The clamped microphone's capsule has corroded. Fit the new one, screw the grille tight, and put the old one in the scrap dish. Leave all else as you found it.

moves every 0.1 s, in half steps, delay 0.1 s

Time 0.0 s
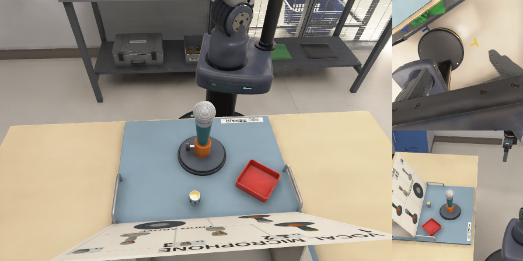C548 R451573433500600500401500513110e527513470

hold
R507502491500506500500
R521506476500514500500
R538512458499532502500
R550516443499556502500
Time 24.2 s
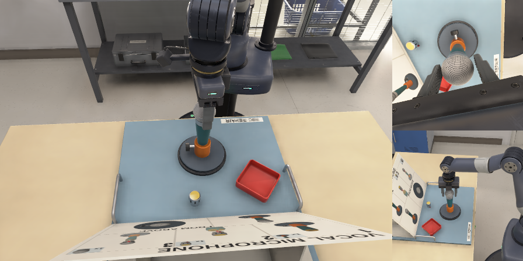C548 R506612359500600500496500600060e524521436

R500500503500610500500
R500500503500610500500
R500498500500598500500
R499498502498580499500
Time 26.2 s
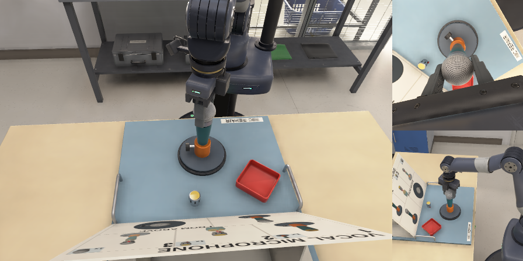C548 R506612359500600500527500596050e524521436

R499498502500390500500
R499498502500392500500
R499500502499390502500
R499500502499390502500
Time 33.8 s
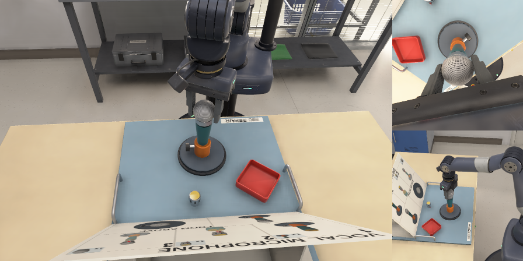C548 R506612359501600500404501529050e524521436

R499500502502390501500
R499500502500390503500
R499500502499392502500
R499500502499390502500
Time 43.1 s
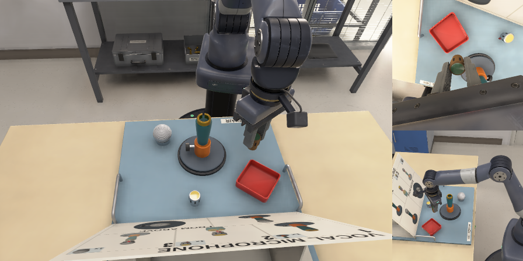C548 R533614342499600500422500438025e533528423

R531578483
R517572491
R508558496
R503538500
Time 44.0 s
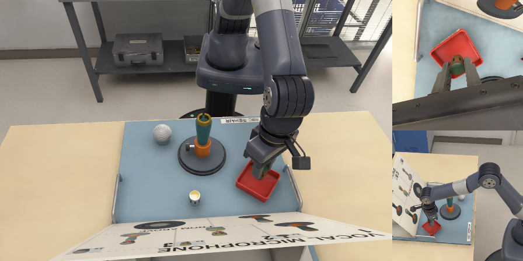C548 R541637338500600500421500439025e536536412

hold
R499510502
R499524502
R499528502
R499524502
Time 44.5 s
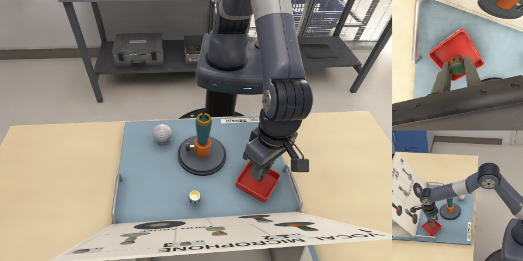C548 R540639338500600500421500439025e536537411

R500518503
R500512503500500500515
hold
hold
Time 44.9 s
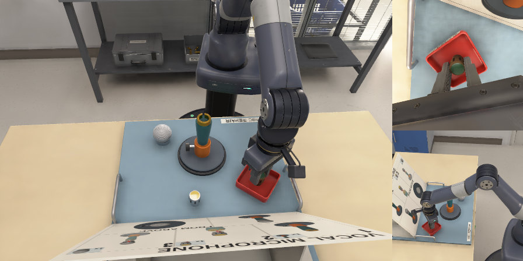C548 R541644338500600500421500439027e536539409

R499498502
hold
hold
R499480502
R496462502500502500503
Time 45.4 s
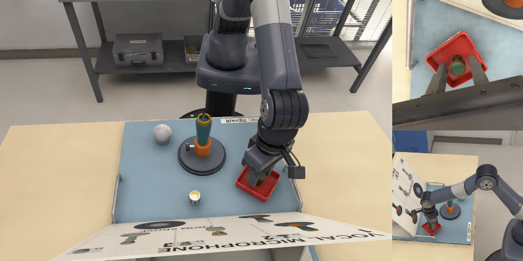C548 R541644338500600500421500439040e536539409

R488452499500512500500
R477454494500526500500
R453456486500544500500
R430462479500558500500
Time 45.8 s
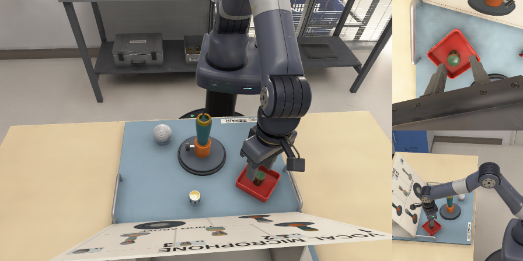C548 R538635337500600500415500447043e535536412

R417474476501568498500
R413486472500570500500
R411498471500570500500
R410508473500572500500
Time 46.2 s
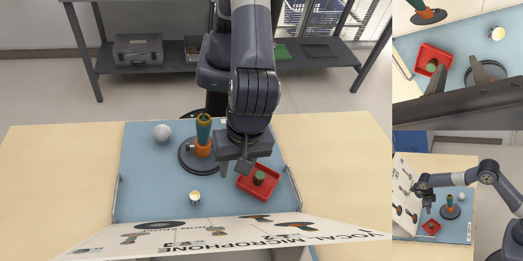C548 R521629331500600500400500493043e527539409

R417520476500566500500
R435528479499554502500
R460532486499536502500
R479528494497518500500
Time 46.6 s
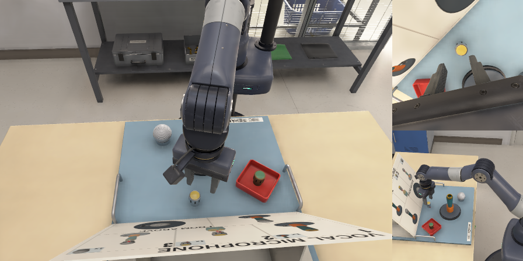C548 R505632326500600501407500537043e519546403

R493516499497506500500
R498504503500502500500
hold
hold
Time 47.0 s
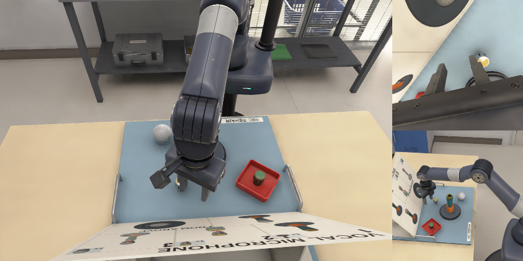C548 R501637324500600500413500549043e517548402

R490496513500514500500
R479494527500532500500
R466494540500548500500
R461496543500556500500
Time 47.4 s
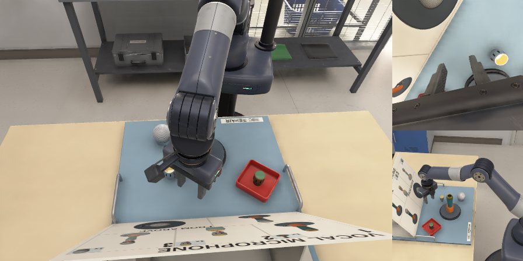C548 R499637327500600500419500559043e516547404

R470502535500546500500
R482506524500530500500
R491506511500514500500
R496500505
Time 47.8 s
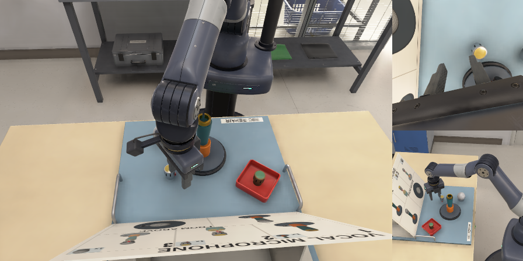C548 R493637334500600500442500581043e514543408

hold
hold
R488498519500522500500
R476496534500544500500
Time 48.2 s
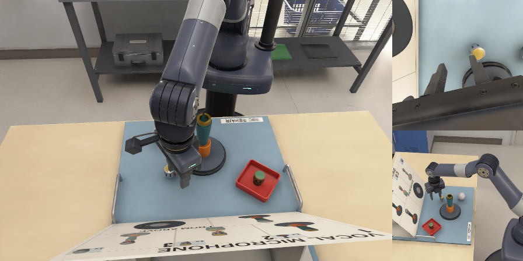C548 R492638335500600500447500585043e513543408

R472496539500546500500
R477496533500540500500
R487498520500524500500
R495498509
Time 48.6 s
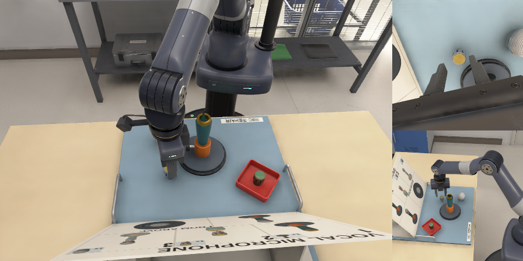C548 R486637342500600500476500597043e511539412

hold
hold
R497516500
R497532500
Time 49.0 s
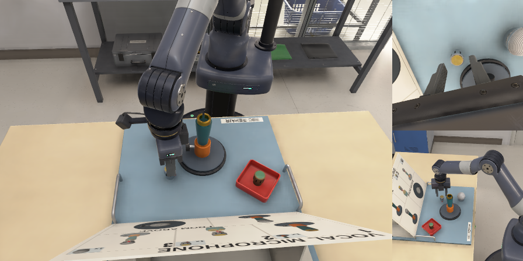C548 R486638343500600500477500597043e511539413

R497536500
R499530502
R500516503
R500504503
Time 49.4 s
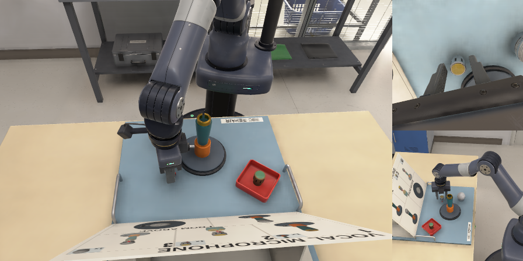C548 R486645342500600501477499597043e510542410

hold
hold
R500498503500500500460
R500498503500500500460
R499498502500500500461
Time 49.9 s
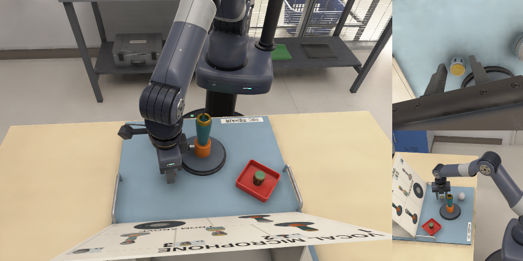C548 R486645342500600501477499597039e510542410

hold
hold
hold
R502488501
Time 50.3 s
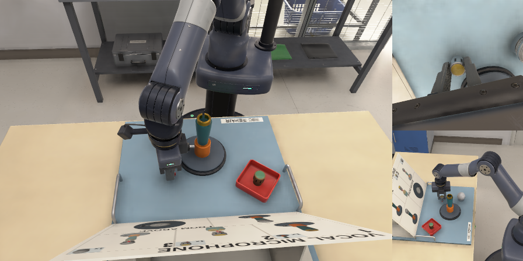C548 R485645342500600501477499597026e510542410

R502468501
R500454503
R500452503
R499466502
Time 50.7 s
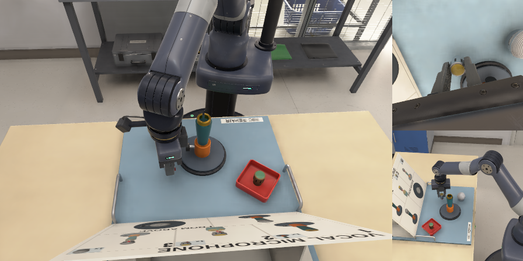C548 R486638343500600501477499597026e511540412

R499484502
hold
hold
R502478501497488500500
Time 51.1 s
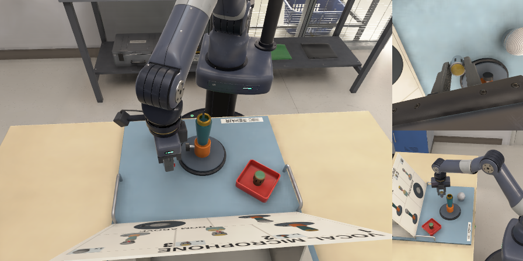C548 R485635342500600501477499597026e511538413

R503454502497470500500
R507430508500448500500
R513416513502428501500
R524408521502418501500
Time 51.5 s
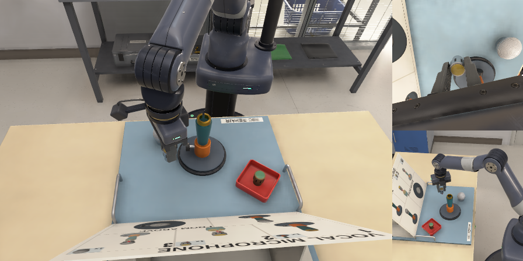C548 R487624343500600500449500586026e512535417

R533414529500416500500
R546422539500412500500
R554436548503414500500
R557460550503424500500
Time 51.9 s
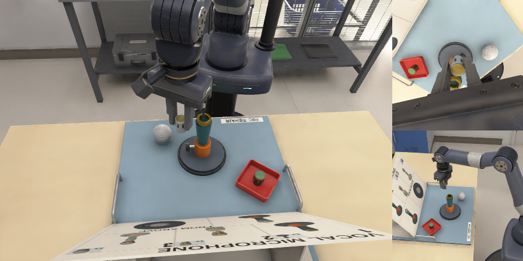C548 R494608349500600499410500545026e518526427

R557482547500434500500
R543502536500454500500
R524514521501478498500
R511514509501492498500
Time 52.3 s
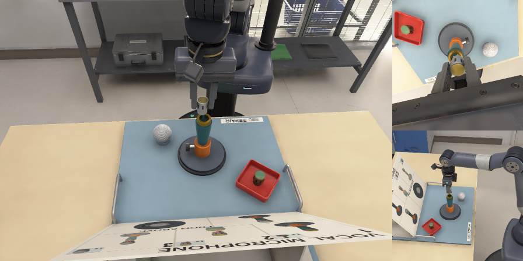C548 R506603359500600500400500496026e524521437

hold
hold
hold
R499508502500498500500
R499518502
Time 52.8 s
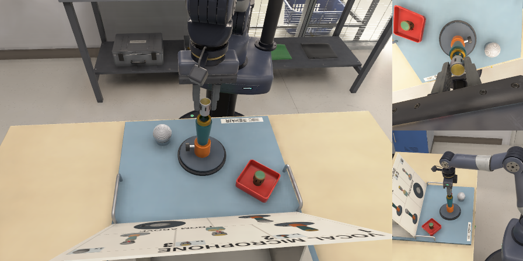C548 R507605359500600500400500494026e524520438

R499518502
R499514502
R499512502
R500512503
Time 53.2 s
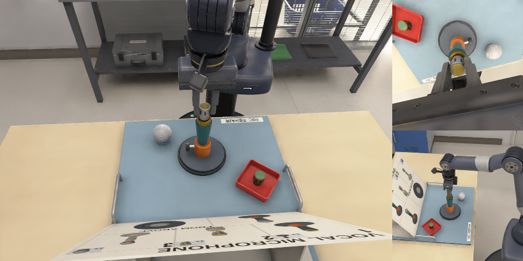C548 R506609359500600500400500493026e524521437

R500512503
R499510502
R499506502
hold
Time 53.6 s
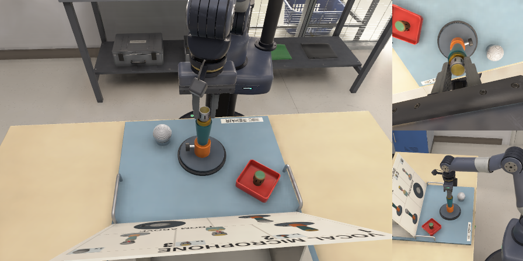C548 R506611359500600500400500493026e524521436

hold
R500500503500500500518
hold
hold
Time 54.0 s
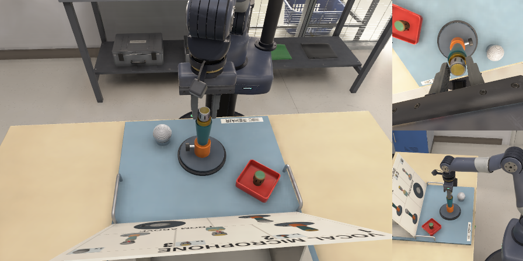C548 R506612359500600500400500493031e524521436

hold
hold
hold
R499480502
R499462502500500500524
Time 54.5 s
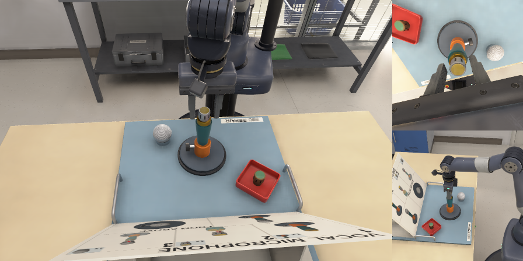C548 R507611359500600500400500493044e524521436

R495452503
R489452507500496500500
R475460513500494500500
R458474521500492500500
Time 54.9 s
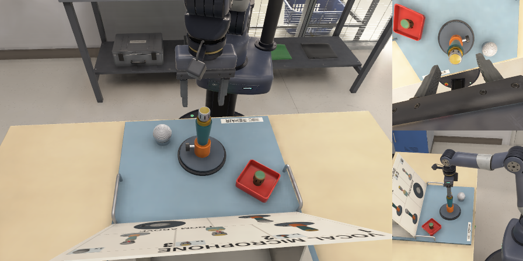C548 R505602360500600500400500492067e524520439

R441498530500488500500
R430522534500486500500
R430544534500484500500
R437562532500484500500
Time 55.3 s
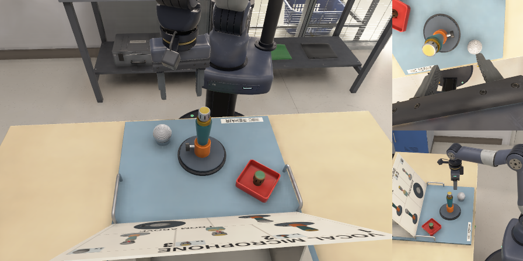C548 R491603366500600500402500482068e521519442

R447578525500484500500
R458586521500484503500
R472588513500484503500
R485580509500488500500
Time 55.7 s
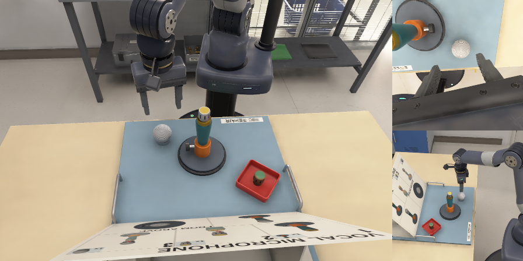C548 R481620372500600500405500470068e515521439

R492564507500492500500
R496540502
R499520502
hold
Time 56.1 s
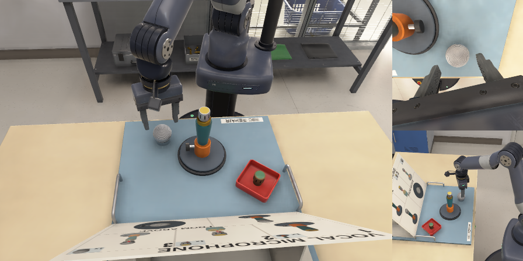C548 R479633372500600500406500465068e511525433

hold
hold
R500514500
R500530500
R500540500
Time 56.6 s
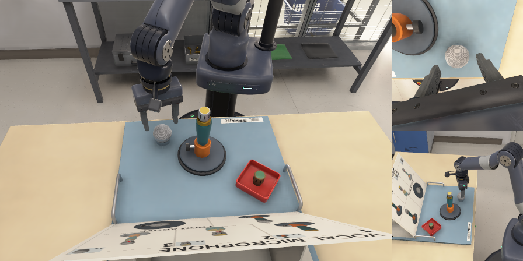C548 R479634372500600500406500465068e511525432

R502546501
R500540500
R500528500
R500514503
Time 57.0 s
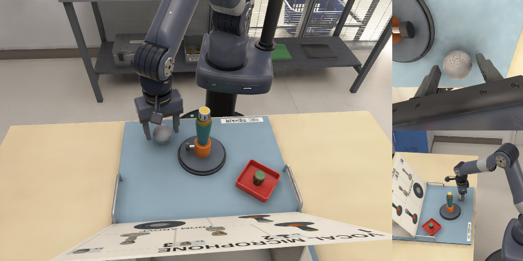C548 R479644372500600500406500465068e509528428

R500504503
hold
hold
R500498500500500500460
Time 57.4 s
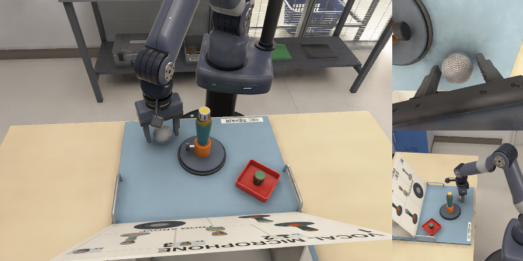C548 R479646372500600500406500465068e508529427

R500498500500500500460
R500500503500500500460
R500500503500500500460
R500500503500500500490
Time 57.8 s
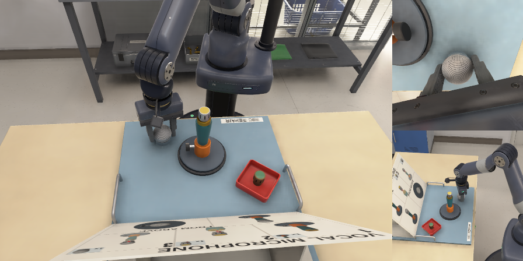C548 R479646372500600500406500465050e508529427

R502500501500500500490
R500492500500500500490
R499478502
R499462502
R502452501
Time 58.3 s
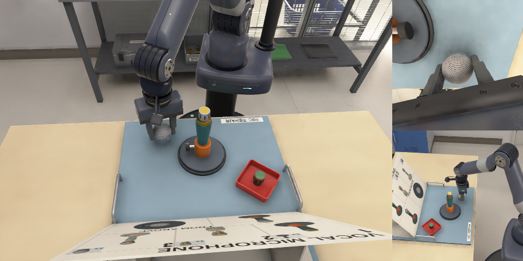C548 R479643372500600500406500465050e509528428

R502452501
R499462502
R499476502
hold
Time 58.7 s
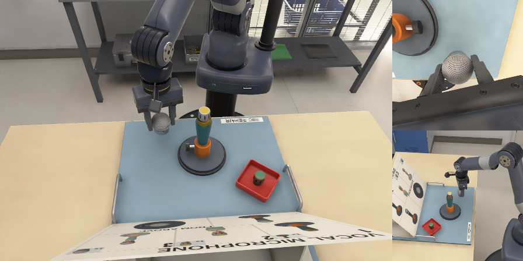C548 R479634372500600500406500465050e511525432

hold
hold
R500476500500480500500
R502450501500460500500
R504432501500438500500
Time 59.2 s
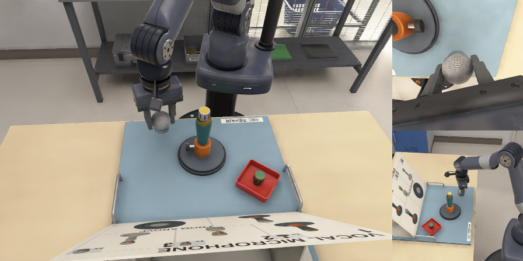C548 R479631372500600500409500459050e512524434

R508422499500420500500
R512416494500412500500
R519416492500410500500
R529422489500408500500
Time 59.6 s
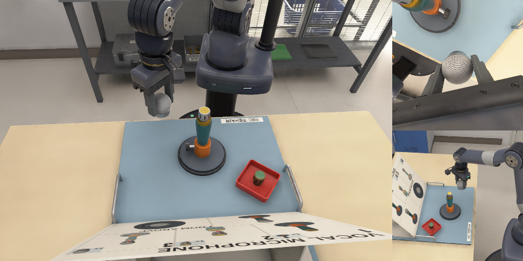C548 R481617372500600500438500422050e516521440

R538428484500408500500
R551442477500408500500
R563460471500408500500
R571484467500412500500
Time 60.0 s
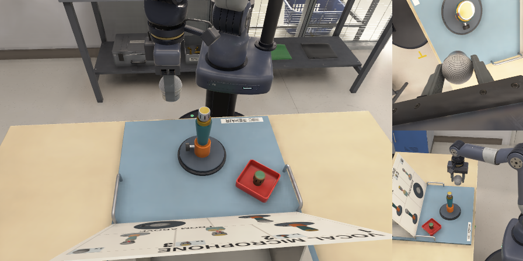C548 R489599367500600500512500401050e520519443

R571504467500418500500
R557516473500442500500
R539518482500468500500
R519510492
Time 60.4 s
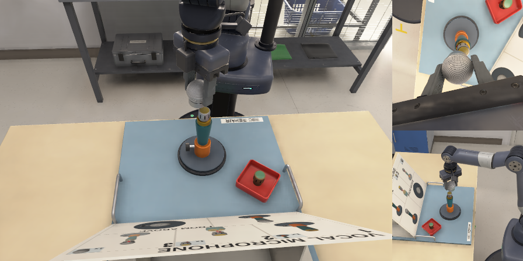C548 R504599360499600500565501424050e524520440

R506502499498496499500
hold
hold
R497514500
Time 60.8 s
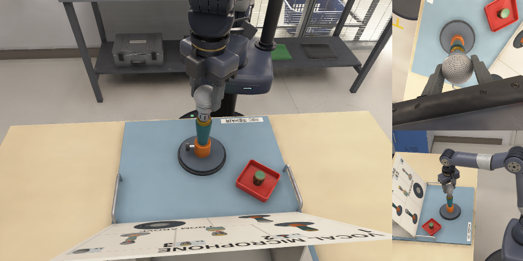C548 R507601359500600500570500428050e525520439

R496530502
R499536502
R499532502
R499522502
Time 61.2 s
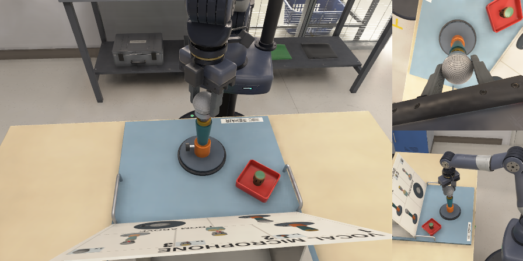C548 R506605359500600500569500428050e524520438

R499516502
R500514503
R499512502
R499506502
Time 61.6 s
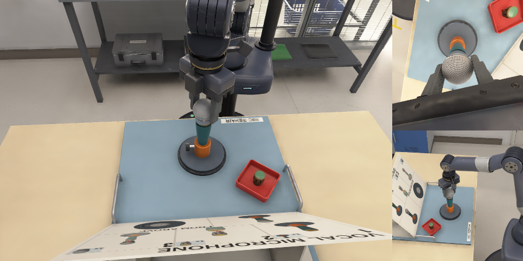C548 R506611359500600500569500428050e524521436

hold
hold
R499504502500530500500
R499504502500562500500
